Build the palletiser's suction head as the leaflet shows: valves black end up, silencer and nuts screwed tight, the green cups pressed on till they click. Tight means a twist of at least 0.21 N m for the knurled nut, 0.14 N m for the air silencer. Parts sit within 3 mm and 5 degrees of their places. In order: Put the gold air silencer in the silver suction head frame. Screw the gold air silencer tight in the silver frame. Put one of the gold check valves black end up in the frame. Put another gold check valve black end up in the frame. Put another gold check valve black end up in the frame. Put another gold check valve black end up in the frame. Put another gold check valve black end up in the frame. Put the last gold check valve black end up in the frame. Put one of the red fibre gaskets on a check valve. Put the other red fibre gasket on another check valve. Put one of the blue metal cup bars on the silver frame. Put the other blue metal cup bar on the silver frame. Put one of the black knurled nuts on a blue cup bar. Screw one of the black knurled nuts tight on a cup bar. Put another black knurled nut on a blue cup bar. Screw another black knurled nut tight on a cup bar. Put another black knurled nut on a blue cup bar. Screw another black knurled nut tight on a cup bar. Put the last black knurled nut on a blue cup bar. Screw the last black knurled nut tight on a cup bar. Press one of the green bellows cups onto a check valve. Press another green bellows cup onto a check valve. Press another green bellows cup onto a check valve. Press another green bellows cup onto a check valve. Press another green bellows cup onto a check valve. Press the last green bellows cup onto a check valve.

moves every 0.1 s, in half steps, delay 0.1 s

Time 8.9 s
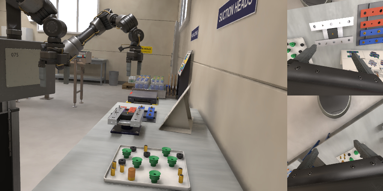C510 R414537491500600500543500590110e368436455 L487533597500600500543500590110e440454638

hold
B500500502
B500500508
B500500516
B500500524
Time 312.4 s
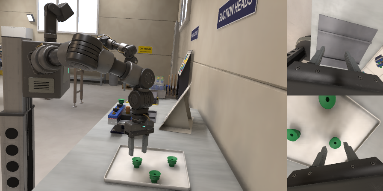C510 R500598478500600500421500439052e452503450 L476572699500600500600500492061e422486721

R500530500500492500500e504520501
R502538499500494500500e503536497
R502538499
R500530500
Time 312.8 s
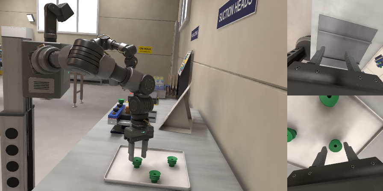C510 R500605478500600500423500436052e454508450 L476572699500600500600500492061e422486721

R500518500500500500479
hold
hold
hold
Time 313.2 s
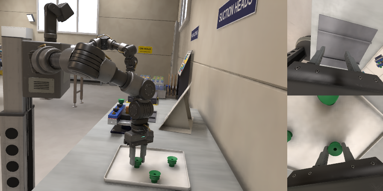C510 R500607478499600500423500436036e454510450 L476572700500600500600500492061e422486721

hold
hold
R499490503
R498474507
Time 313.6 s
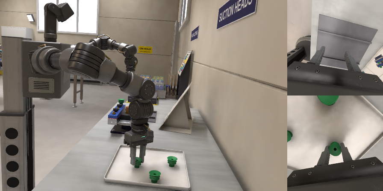C510 R500607478500600500423500436032e454509450 L476572699500600500600500492061e422486721

R492462531
R482458564500498500500
R476456593500496500500
R471458608500496500500
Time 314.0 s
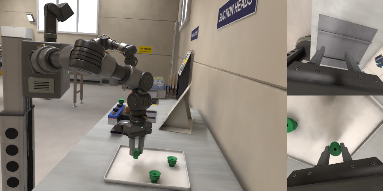C510 R497599489500600500424500435032e455506452 L476572699500600500600500492061e422486721

R469460617500496500500e540470545
R469462615e546468558
R469462615501498502500e548470564
R468460618501496502500e549468572
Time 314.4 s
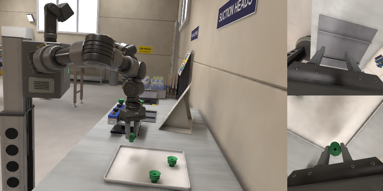C510 R490591513500600500425500434032e464500463 L476572699500600500600500492061e422486721

R468460618e545448586
R469462615500496500500e542444593
R468462613e536450595
R469460615503496501500
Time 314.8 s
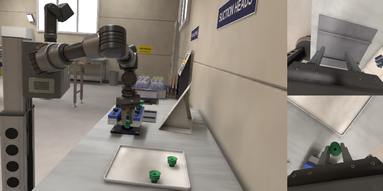C510 R484582537501600499427500432032e473489482 L476572700500600500600500492061e422486721

R469462615
R469462615501496502500
R468466618
R468472618500496500500e511472615
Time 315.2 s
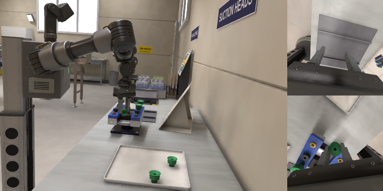C510 R477575560500600499428500430032e478483504 L476572699500600500600500492061e422486721

R468480618e505478615
R468486620502496499500e501490616
R469494611e496496608
R473498597501498502500
